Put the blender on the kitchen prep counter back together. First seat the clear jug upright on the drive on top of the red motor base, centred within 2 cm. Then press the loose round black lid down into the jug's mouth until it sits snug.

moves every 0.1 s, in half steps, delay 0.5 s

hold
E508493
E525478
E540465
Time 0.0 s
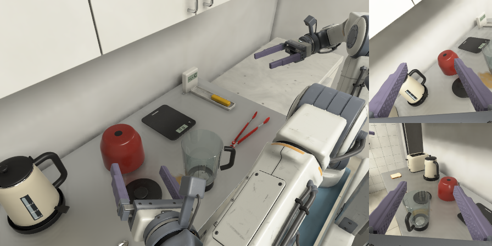C541 R559602440407517468470513594080e605564394 L477594326461523589587541527080e549564323

L500500500 E539466
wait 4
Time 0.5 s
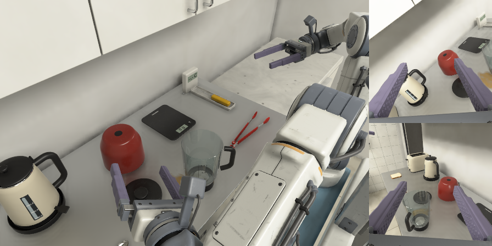C541 R559602440407517468470513594080e605564394 L477594326461523589587541527080e549564323

hold
hold
hold
R498512494503492500462
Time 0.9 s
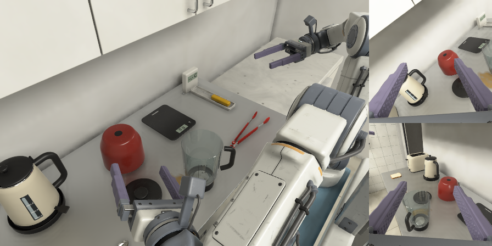C541 R559602440407517468470513594080e605564394 L477594326461523589587541527080e549564323

R494528490507482499500
R493550482510472496500
R493568477513464497500
R498582473514460495500
R501590470514458495500
R501590467516458494500
R501588467515458492500
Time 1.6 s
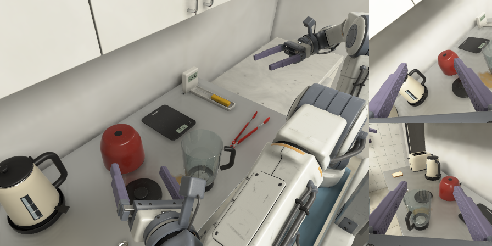C541 R558604439408518464466512593080e605564396 L477594326461523589587541527080e549564323

R496582469513458494500
R493576471513458494500
R488570474513456494500
R483566475515456492500
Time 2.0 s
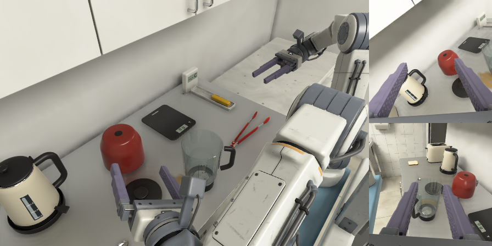C541 R558617435419523446446505584042e604566406 L477594326461523589587541527080e549564323

R477564477515458492500
R473562478515458492500
R470560478513458494500
R465558478513458494500
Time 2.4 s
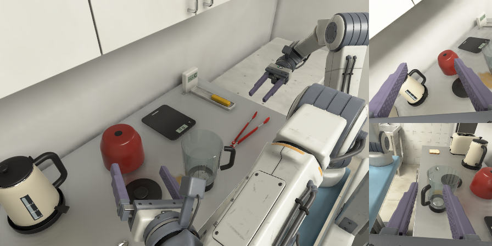C541 R557632430436531430426501568042e601569415 L477594326461523589587541527080e549564323

R461556473514458495500
R457556472516458497500
R455554467514460498500
R457552463514464498500
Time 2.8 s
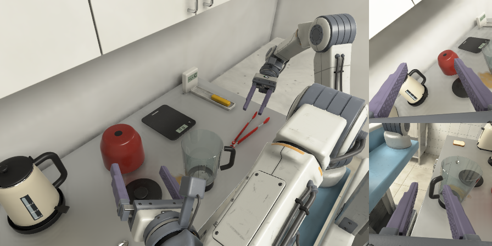C541 R553643425457540419411500546042e594572421 L477594326461523589587541527080e549564323

R464546459511472498500
R474540459508478501500
R485526471506488500500
hold
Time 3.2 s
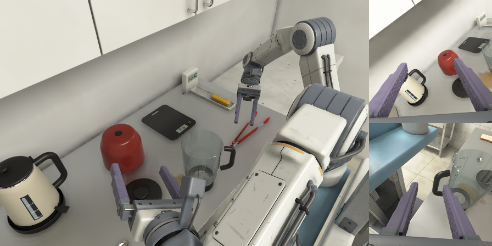C541 R547653421481548414402500522042e583576425 L477594326461523589587541527080e549564323

hold
hold
R495510486
R491522468
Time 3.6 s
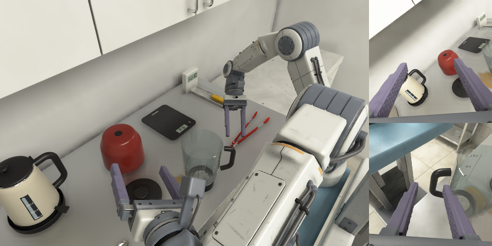C541 R540662414498554416400500503042e574579424 L477594326461523589587541527080e549564323

R491532450
R493536443
R498536443
R501534449
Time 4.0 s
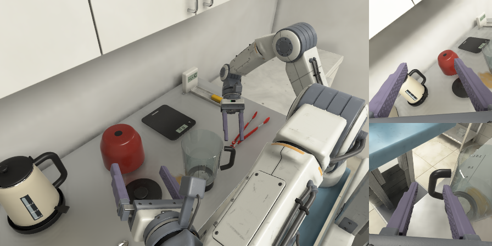C541 R539663413500555416400500500042e573579423 L477594326461523589587541527080e549564323

R500528457
R501522467
R500512479
hold
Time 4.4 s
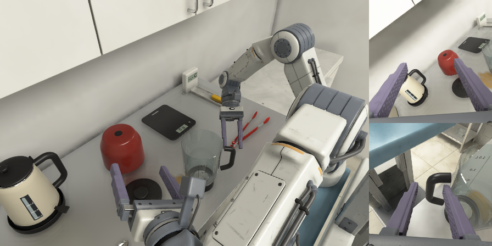C541 R538668405500555416400500500042e571579421 L477594326461523589587541527080e549564323

hold
hold
R500500500500498500460
R500500500500498500460
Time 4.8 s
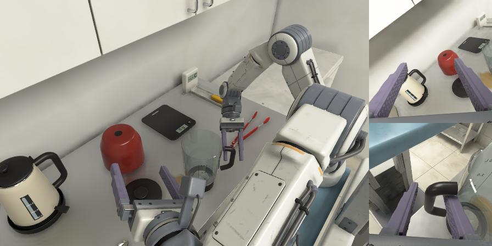C541 R538673397500555416400500500042e568579420 L477594326461523589587541527080e549564323

R500500500500500500476
hold
hold
hold
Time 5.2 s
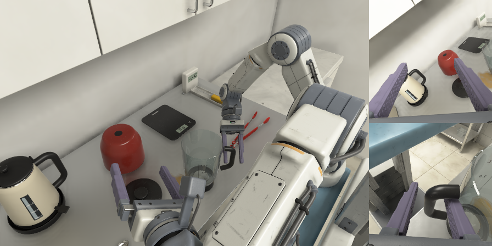C541 R538674396499555416400500501042e568579419 L477594326461523589587541527080e549564323

R498482501 L498518510503502497495
R496460501 L492538521506506492500
R490426504 L488558532511510488500
R480400507 L483570539511512485500
R461384513 L481580546512512484500
R442384516500504506500 L480588550513512481500
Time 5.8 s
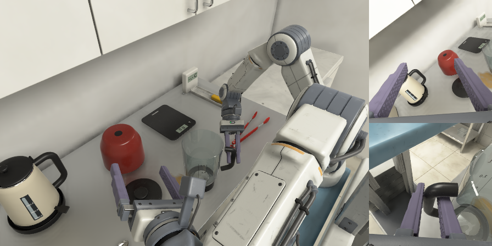C541 R538674396500555416400501500020e568579419 L477594326461523589587541527080e549564323

R420394512500516506500 L480592550513510481500
R403406505498530504500 L481592551511510482500
R387422501500540506500 L481594551510510484500
R378434500500544506500 L481594551508510482500
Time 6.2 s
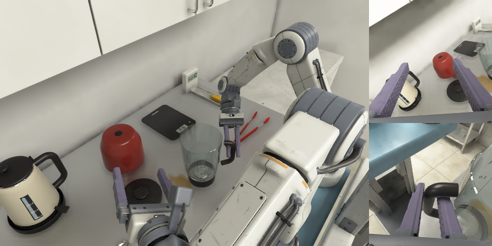C541 R536664397501555416400502500021e572575415 L475603331467521592591534525075e546563319

R369446503500544506500 L482594550507508483500
R368456507500542506500 L484592549505506485500
R370466510500538506500 L484586543504504489500
R380474512501532504500 L486578539502504490500
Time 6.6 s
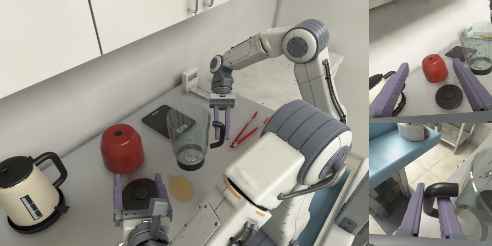C541 R524646399494555417400502508021e574572410 L471618340476516596595523521075e536563311

R399480512502526506500 L488566532502504493500
R418486513502520506500 L491552526500502494500
R448492511502514506500 L495532515
L498514507
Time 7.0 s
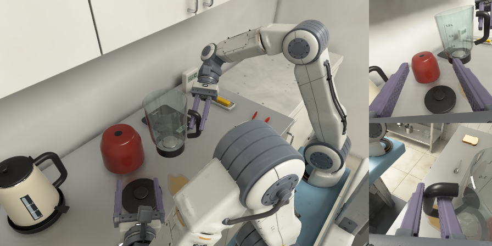C541 R502636399473555421406502533021e573572408 L468634349482513598598512516075e519567305

hold
hold
L500500500
R500496500504500507500
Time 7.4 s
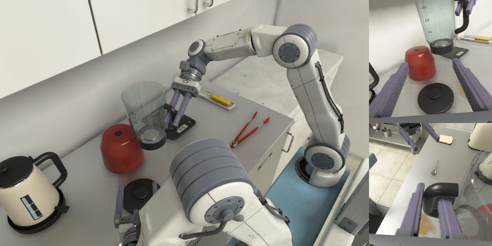C541 R484633401461555426412502548021e567575409 L466647355485513598599507514075e505573303

hold
hold
R501496502504500505500
hold
R487496503504502505500 L498510504
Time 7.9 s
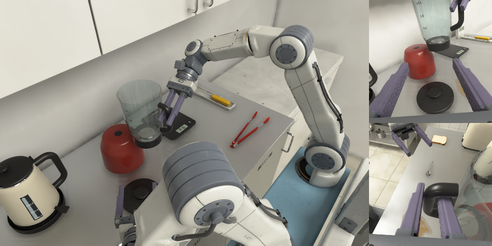C541 R481633401458554427414502551021e566576409 L465649356485513598599506514075e504573303

R461494507504508505500 L495528512502502499500
R431492512504512505500 L490550525502502496500
R405492516502516506500 L485568534503502495500
R394492518501518504500 L484580543500500494500
R392496523501518504500 L483590547500500494500
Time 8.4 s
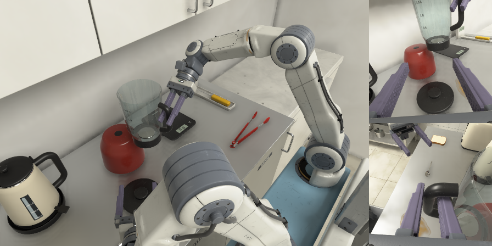C541 R481633401457554428414500551021e567575408 L465649356485513598599506514075e504573303

R404498520501516504500 L482594550
R416500520502512506500 L482596550502498496500
R435504517502508506500 L485592550
R454512514504506505500 L490584546500496497500
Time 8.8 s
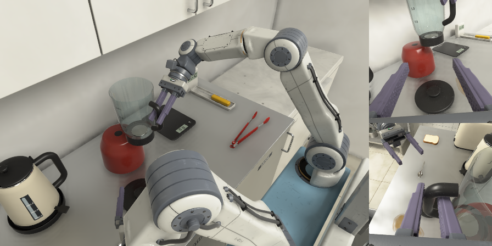C541 R471632403453555431417500556021e562578410 L464656360486512598599505513075e495579303

R471516509 L492572539
R486516505 L495560534499498498500
R494512502 L497542524499498498500
L499524514
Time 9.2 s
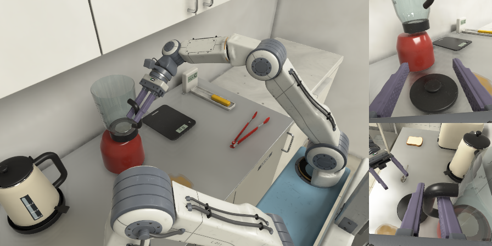C541 R454633406447554435423501564021e552587413 L460672368487512598599502513075e480592307

hold
hold
hold
R500502500499500498518
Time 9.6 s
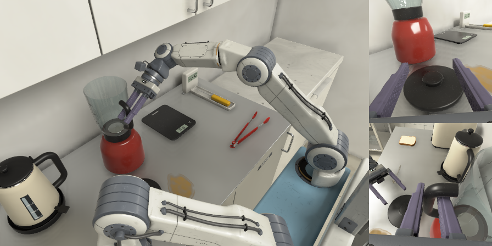C541 R447636408445554437424500566021e547592414 L459685375485512598599500515075e470604313

hold
hold
hold
hold
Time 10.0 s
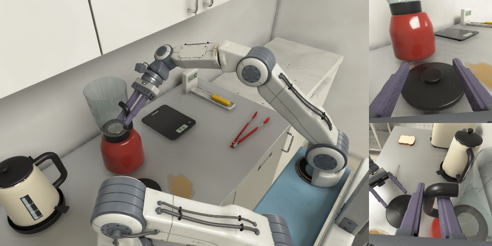C541 R447637408445554437424499566021e547592414 L458688377485512598599500515075e469607315

hold
R517498517 L498508515
R534498536 L495518531
R556496558 L494530545
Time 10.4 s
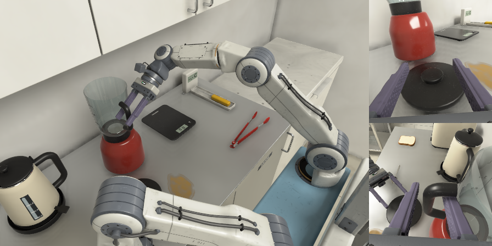C541 R447637408445554437424500566039e547593414 L458688377485512598599500515075e469607315

R568494568 L494536548
R580496573 L493538543
R587498575 L495538536
R582502572500498497500 L497532527
R568502568 L497526518
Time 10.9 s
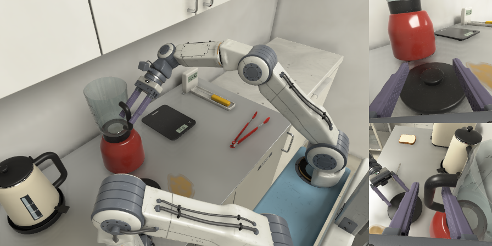C541 R451637412445554437425500566039e548592415 L458690381485512598599500515075e468608317

R550502563 L498518510
R533498556500502500500
R519496537 L500502500
hold
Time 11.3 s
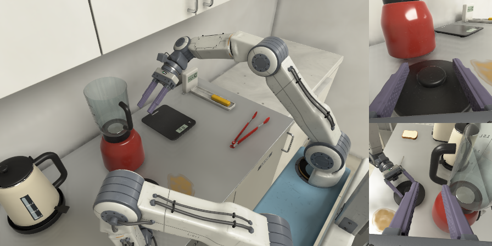C541 R464636424445554437425500566039e556588420 L457697388485512598599500515075e466615325

R502498506
L500500500500500500460
L500500500500500500460
L500500500500500500460
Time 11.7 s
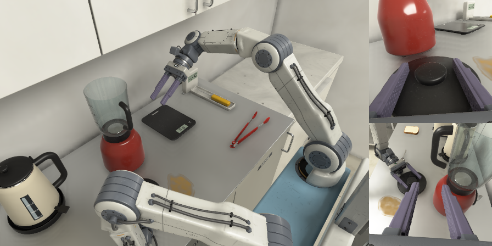C541 R473636435445554437425500566039e560588425 L456700390485512598599500515075e465619327

L500500500500500500490
L500500500500500500490
L500500500500500500490
hold
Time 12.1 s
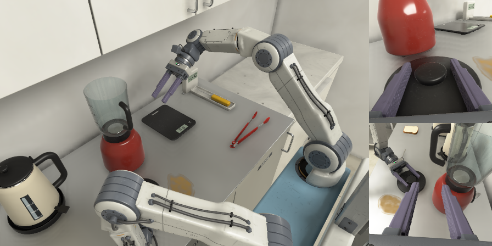C541 R474636437445554437425500566039e560588426 L457700389485512598599500515053e465618327

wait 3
L500478500
L500452500
L500418500500498500500
L500396500500496500500
L500380500500492500500
L500372500500490500500
L499368498501486502500
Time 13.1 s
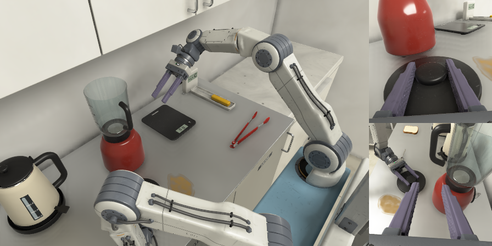C541 R473636436445554437425500566039e560588426 L456699389485512598599500515051e465618327

L499366498503484500500
L499366498503484500500
L499366498502484499500
L497368500500482500500
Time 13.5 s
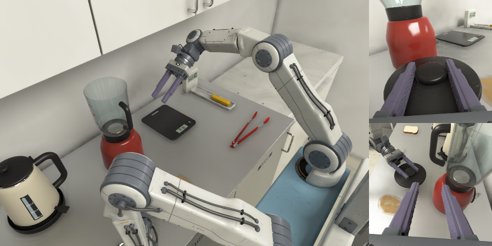C541 R473636436445554437425500566039e560588426 L456683389482513598598500518051e473602326

L497368500500480500500
L496366501501478502500
L496366501501478502500
L494366505501480502500
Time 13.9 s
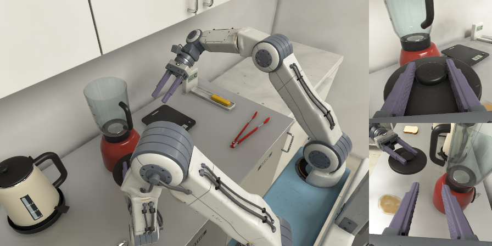C541 R473636436445554437425500566039e560588426 L456660389474512596596500526051e491581325

L489370512500482500500
L481390533500486500500
L473416551
L468452560
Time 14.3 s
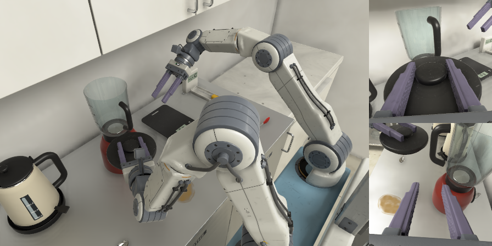C541 R473636436445554437425500566039e560588426 L455637389463513592593500537051e517567321

L468478557
L479494540
hold
hold
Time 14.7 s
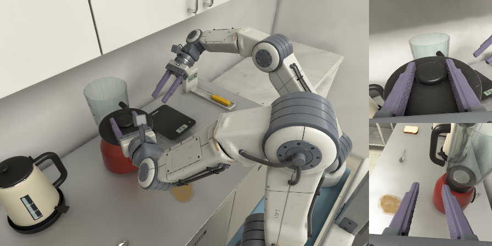C541 R474636436445554437425500566039e560588426 L453615392453513587588500547051e539563316

hold
hold
L487500522
L474500546
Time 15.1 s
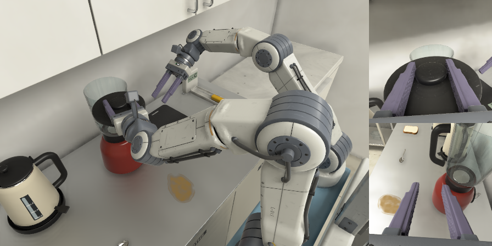C541 R473636436445554437425500566039e560588426 L448609401452513587587500549051e536563318

L460500575
L451500590
L445498598
L445500598
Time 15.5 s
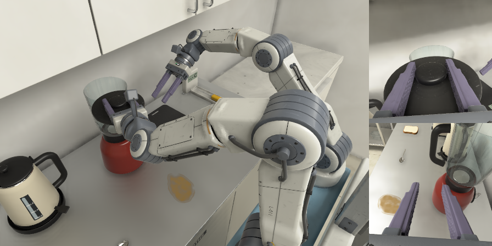C541 R473636436445554437425500566039e560588426 L448609402452512587587500549051e535563318

L451498590
L458500577
L468502560
L476508545
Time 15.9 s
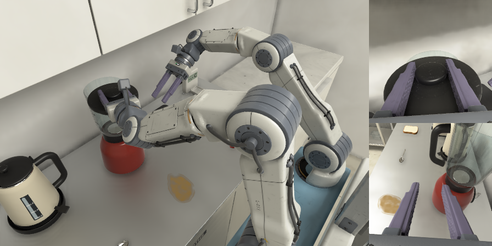C541 R473636436445554437425500566039e560588426 L441609415452513587587500548051e527565324

L485514529
L491520514
L497520505
L498518501
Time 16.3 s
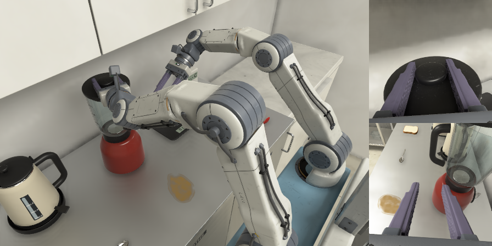C541 R473636436445554437425500566039e560588426 L432609430452513587588500548051e517569334

hold
hold
hold
L500508500
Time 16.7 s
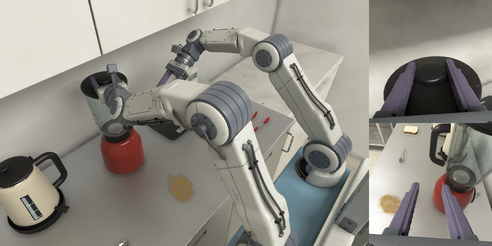C541 R473636436445554437425500566039e560588426 L430612435452512587587500548051e512572338

L500514500499500498500
L500520500
L500524500
L500524500495500497500
hold
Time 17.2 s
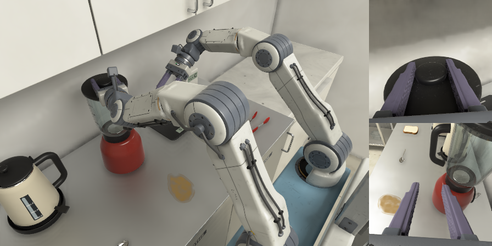C541 R473636436445554437425500566039e560588426 L430613435452512587587500548051e512573339

hold
hold
L500510500499500498500
L500500500
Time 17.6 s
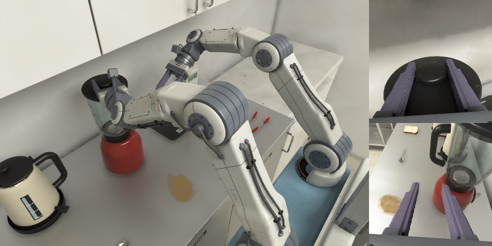C541 R474636436445554437425500566039e560588426 L430614435452512587587500548051e511573339

L500498500500500500500
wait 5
L500496500
hold
hold
L500496500500500500524
hold
hold
hold
L502502496
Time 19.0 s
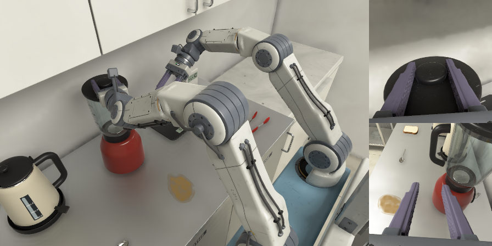C541 R473636436445554437425500566039e560588426 L430614435452512587587500548051e511573339

L513500478
L526498454
L540496428
L550496408
L557498397
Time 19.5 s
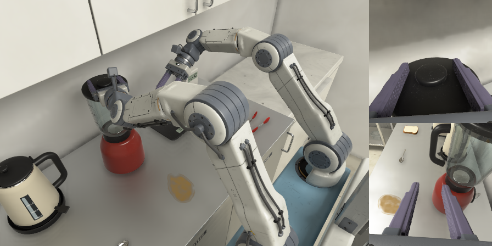C541 R473636436445554437425500566039e560588426 L430613435452512587587500548075e512573339

L560498392
L558500396
L555500404
L547500419
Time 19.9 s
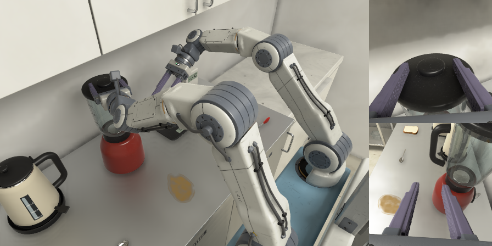C541 R473636436445554437425500566039e560588426 L433613429452512587587500549075e515570335

L538500435
L523500459
hold
L503500495
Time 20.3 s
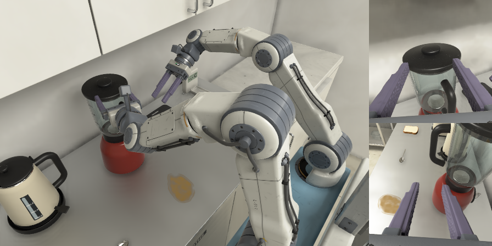C541 R473636436445554437425500566039e560588426 L443613410452512587587500549075e527565324

hold
hold
hold
hold
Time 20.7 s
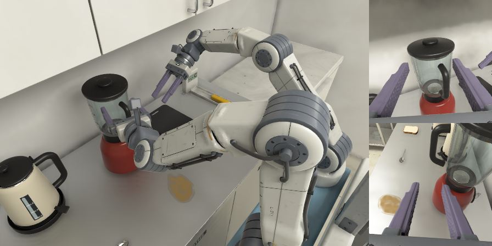C541 R474636436445554437425500566039e560588426 L450613398452512587587500549075e536563318

hold
hold
hold
hold
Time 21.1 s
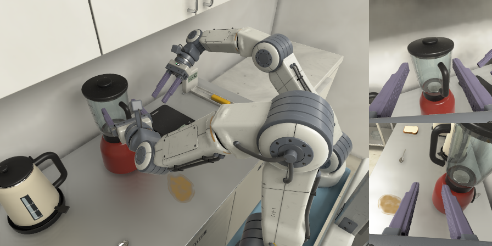C541 R473636436445554437425500566039e560588426 L451613397452512587588500548075e536563317

hold
hold
hold
hold
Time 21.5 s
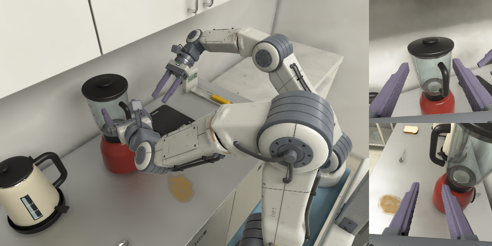C541 R473636436445554437425500566039e560588426 L451613397452512587587500548075e536563317

hold
hold
hold
hold
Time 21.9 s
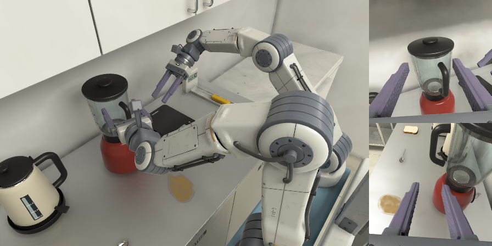C541 R473636436445554437425500566039e560588426 L451613397452512587587500548075e536563317

done
